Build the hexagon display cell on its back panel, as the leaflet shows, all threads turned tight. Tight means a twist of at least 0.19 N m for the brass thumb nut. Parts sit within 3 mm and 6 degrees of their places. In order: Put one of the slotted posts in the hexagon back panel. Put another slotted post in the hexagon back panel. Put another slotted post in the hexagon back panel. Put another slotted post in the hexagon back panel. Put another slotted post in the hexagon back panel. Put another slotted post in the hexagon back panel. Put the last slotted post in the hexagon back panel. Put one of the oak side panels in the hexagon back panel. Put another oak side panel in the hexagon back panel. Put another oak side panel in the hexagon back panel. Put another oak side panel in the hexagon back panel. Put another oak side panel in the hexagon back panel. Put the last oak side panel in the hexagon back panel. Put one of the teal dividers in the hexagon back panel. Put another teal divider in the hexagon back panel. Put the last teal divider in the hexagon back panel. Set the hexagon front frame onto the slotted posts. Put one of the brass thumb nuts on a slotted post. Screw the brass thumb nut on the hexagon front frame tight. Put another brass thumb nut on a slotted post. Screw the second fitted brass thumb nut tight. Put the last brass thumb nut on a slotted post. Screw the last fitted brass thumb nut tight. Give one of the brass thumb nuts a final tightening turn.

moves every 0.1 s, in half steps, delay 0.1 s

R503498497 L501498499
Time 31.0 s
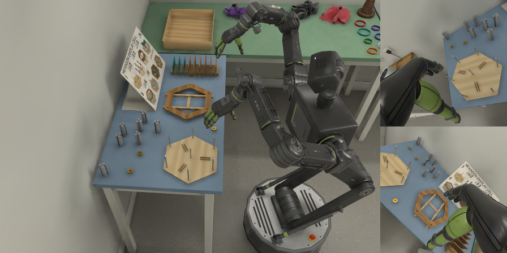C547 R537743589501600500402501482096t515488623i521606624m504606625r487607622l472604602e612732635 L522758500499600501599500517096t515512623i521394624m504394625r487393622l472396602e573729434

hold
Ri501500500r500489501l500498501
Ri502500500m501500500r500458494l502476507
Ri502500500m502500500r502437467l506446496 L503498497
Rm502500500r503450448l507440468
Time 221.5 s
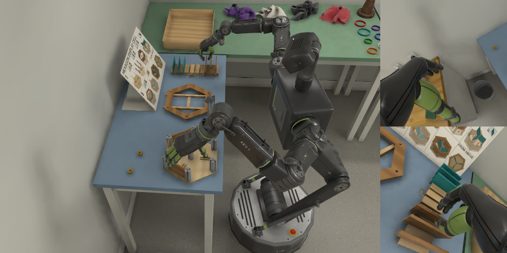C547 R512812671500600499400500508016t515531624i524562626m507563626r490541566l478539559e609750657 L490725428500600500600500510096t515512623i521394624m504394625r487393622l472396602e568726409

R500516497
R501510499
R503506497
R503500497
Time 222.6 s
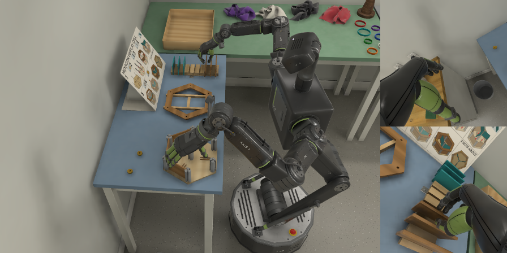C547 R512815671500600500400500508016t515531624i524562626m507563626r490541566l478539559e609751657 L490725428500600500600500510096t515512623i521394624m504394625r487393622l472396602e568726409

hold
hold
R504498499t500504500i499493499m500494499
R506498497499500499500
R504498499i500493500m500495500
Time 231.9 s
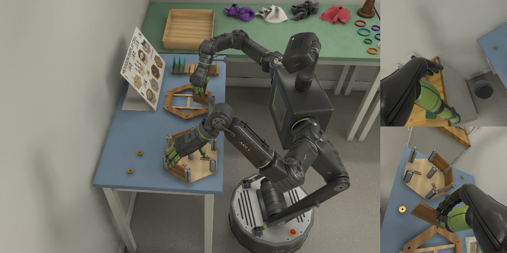C547 R505784564504600502455503411002t515538625i524554626m506555625r490542556l478542551e551761644 L490725428500600500600500510096t515512623i521394624m504394625r487393622l472396602e568725409

R497498391499466499500e419498420
R495498391497464500500e426502415
R495498391497464500500
R495498391497466500500
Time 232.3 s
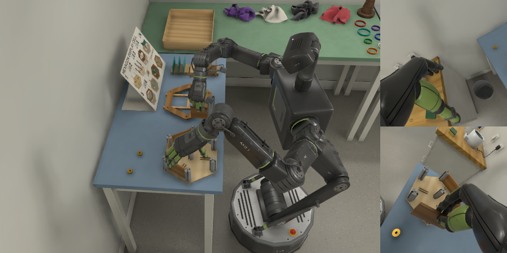C547 R504784539504600502480503402002t515538625i524554626m506555625r490542556l478542551e533762626 L490725428500600500600500510096t515512623i521394624m504394625r487393622l472396602e568725408

R496496390497466500500
R496498392499466499500
R496498392500466500500
R496500392497466500500
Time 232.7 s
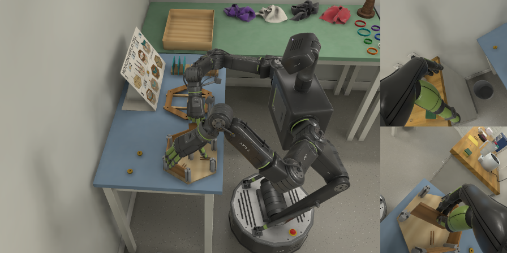C547 R502784515505600502507502400002t515538625i524554626m506555625r490542556l478542551e521762603 L490725428500600500600500510096t515512623i521394624m504394625r487393622l472396602e568725409

R496500395497466500500e483488380
R496500401497468500500e493482381
R497504414497472500500
R498516438497480500500
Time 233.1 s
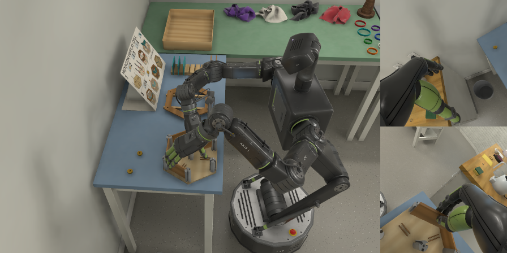C547 R501784491506600503532501405002t515538625i524554626m506555625r490542556l478542551e517759576 L490725427500600500600500510096t515512623i521394624m504394625r487393622l472396602e568725408

R498522460499486501500e508496448
R500524483e503496477
R503520497e500498497
R503512503
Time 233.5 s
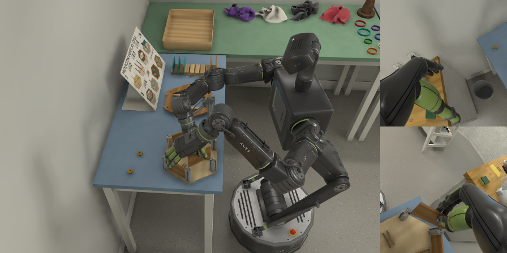C547 R500789481505600503543500410002t515538625i524554626m506555625r490542556l478542551e519758564 L490726427500600500600500510096t515512623i521394624m504394625r487393622l472396602e568725409

hold
hold
hold
hold
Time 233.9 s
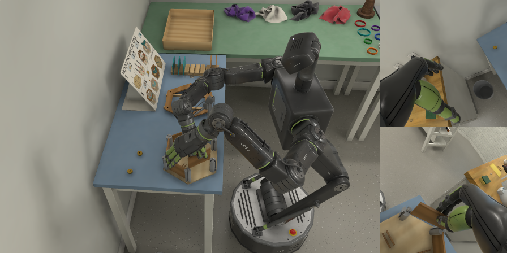C547 R500791481505600503543500410002t515538625i524554626m506555625r490542556l478542551e519759565 L490725428500600500600500510096t515512623i521394624m504394625r487393622l472396602e568725408

R501498504
Rt500509498r500501500
R501500507
R501498507
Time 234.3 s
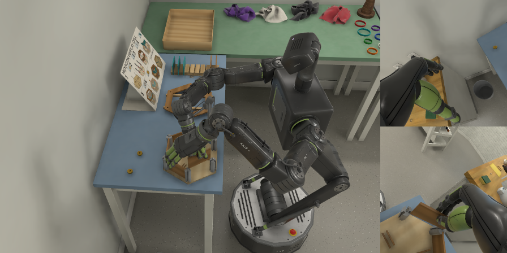C547 R500791481505600503543500410002t514538625i524554626m506555625r490543556l478542551e519759565 L490725427500600500600500510096t515512623i521394624m504394625r487393622l472396602e568725408

hold
hold
R503498503
Rt501509497m500495497l501500501
hold
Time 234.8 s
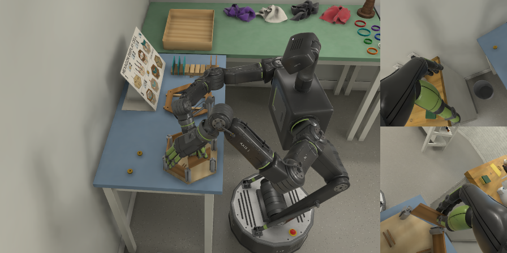C547 R500791481505600503543500410002t514538625i524554626m506555625r490543556l478542551e518759566 L490725427500600500600500510096t515512623i521394624m504394625r487393622l472396602e568725408

hold
Rl501499501
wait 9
R504496501
hold
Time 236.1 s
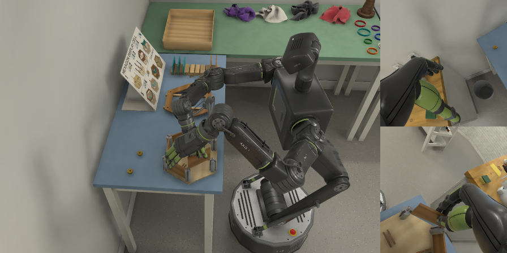C547 R500791481505600503543500409002t514538625i524554626m506555625r490543556l479541552e518759566 L490725427500600500600500510096t515512623i521394624m504394625r487393622l472396602e568725408

hold
R501498501
hold
R503502503501504499500
R504506501504510496500
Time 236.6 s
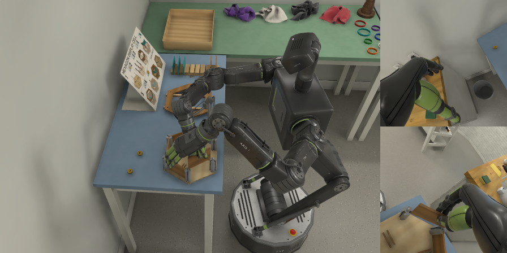C547 R500791481505600503543500409002t514538625i524554626m506555625r490543556l479541552e519759565 L490725427500600500600500510096t515512623i521394624m504394625r487393622l472396602e568725408

R504508501504510496500
R504504501503508497500
R503504503
R501506501
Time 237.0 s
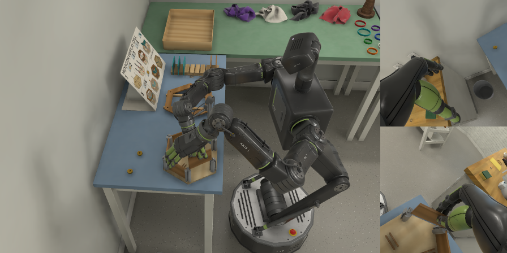C547 R501793481508600505537502407002t514538625i524554626m506555625r490543556l479541552e518760565 L490725427500600500600500510096t515512623i521394624m504394625r487393622l472396602e568725408

R501506501
R500504500
R499504501
R500506503
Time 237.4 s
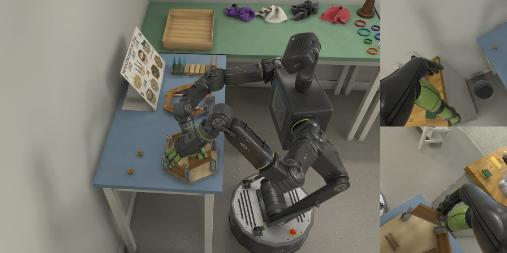C547 R500794481508600505536502407002t514538625i524554626m506555625r490543556l479541552e519761565 L490725427500600500600500510096t515512623i521394624m504394625r487393622l472396602e568725408

R503506503
R503504503
hold
hold
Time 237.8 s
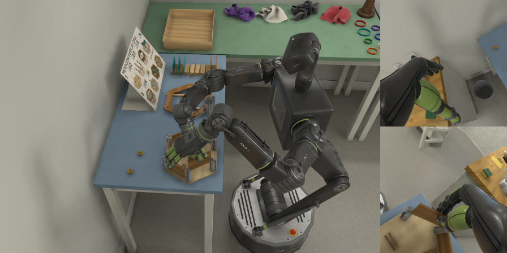C547 R500796481508600505536502407002t514538625i524554626m506555625r490543556l479541552e519761565 L490725427500600500600500510096t515512623i521394624m504394625r487393622l472396602e568725408

R501498501
hold
R503498503
R508506506497502506500
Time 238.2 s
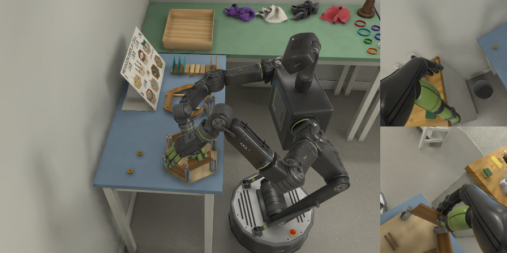C547 R500796481508600505536502407002t514538625i524554626m506555625r490543556l479541552e519761565 L490725427500600500600500510096t515512623i521394624m504394625r487393622l472396602e568725408

R513516507494502511500
R511530506496500510500
R506542506
R503548503
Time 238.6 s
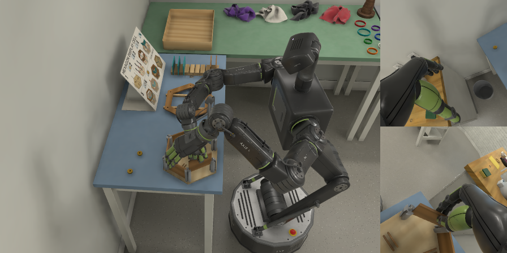C547 R502801481502600502535501406002t514538625i524554626m506555625r490543556l479541552e518766570 L490725428500600500600500510096t515512623i521394624m504394625r487393622l472396602e568725408

R501548501
R501540501e503518500
R503530503e501512499
R503518503e501508499
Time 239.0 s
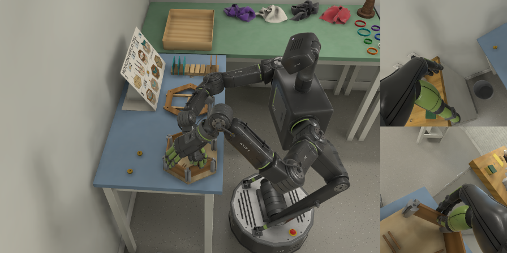C547 R502811481503600503536501407002t514538625i524554626m506555625r490543556l479541552e519770570 L490726427500600501600500510096t515512623i521394624m504394625r487393622l472396602e568725408

R503510503
R503504503
hold
hold
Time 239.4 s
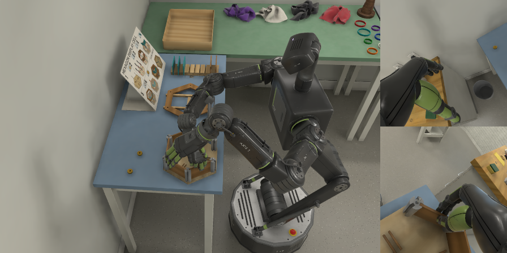C547 R502814481502600502535501406002t514538625i524554626m506555625r490543556l479541552e519771570 L490725428500600500600500510096t515512623i521394624m504394625r487393622l472396602e568725408

Rt501507498i499496499m500496498l500499501
Rt500503499i500498499m500499499l500500501
Rt500499500i500501500m500501500l500501500
Rt500497500i500503500m500503500l500501500
Rt500495500i500505500m500505500
Rt501494499i500508499m500507500r500500503l500500502
Rt501496499m500504500r500498506l501498505
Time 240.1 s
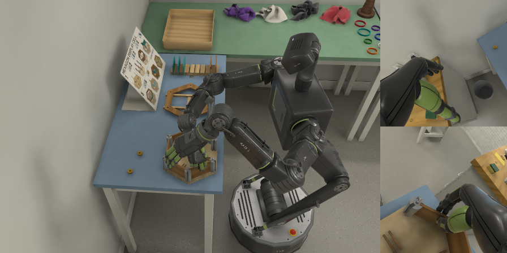C547 R502814481502600502535501406010t514533625i524558626m507559625r490543556l478541552e519771570 L490725427500600500600500510096t515512623i521394624m504394625r487393622l472396602e568725408

Rt501499500i500503500r500499503
R501496501r500498505l500500503
R501480501t500501500r500498503l500500502
R503460506r500498503
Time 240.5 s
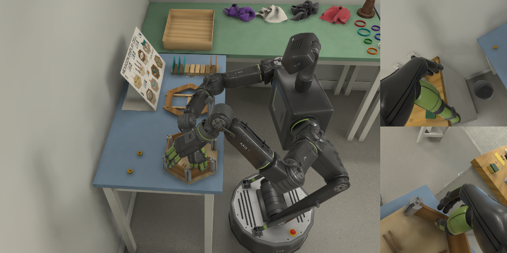C547 R502814481503600503535501406016t515531625i524562626m507562625r490541562l478540557e519771570 L490725427500600500600500510096t515512623i521394624m504394625r487393622l472396602e568725408

R505452528500508500500r500500502
R508454560500518500500r500500502l500500501
R510466588500526500500
R511478603500530500500e510492616
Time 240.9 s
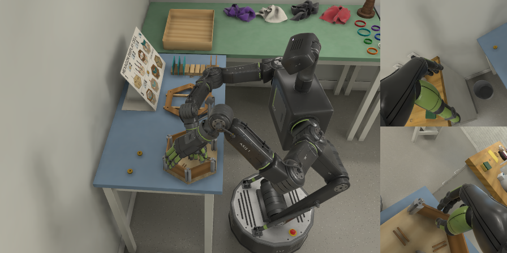C547 R502804490502600502527502404015t515532624i524562626m507562625r490540565l478540559e518768578 L490726427500600501600500510096t515512623i521394624m504394625r487393622l472396602e568725408

R512490608500532500500e518488616
R514494609500532500500
R514498609500532500500
R514498609500532500500
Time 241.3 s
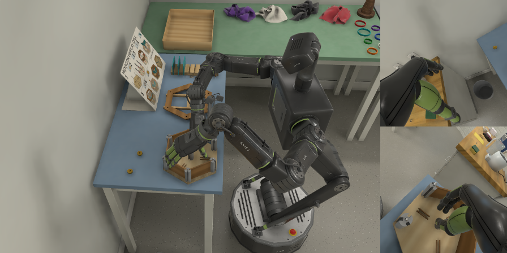C547 R505802516502600501499501400015t515532624i524562626m507562625r490540566l478540559e524766610 L490725428500600500600500510096t515512623i521394624m504394625r487393622l472396602e568725408

R514498609503532500500
R512498608503532500500
R512498608500534500500
R514498609500534500500e579490585
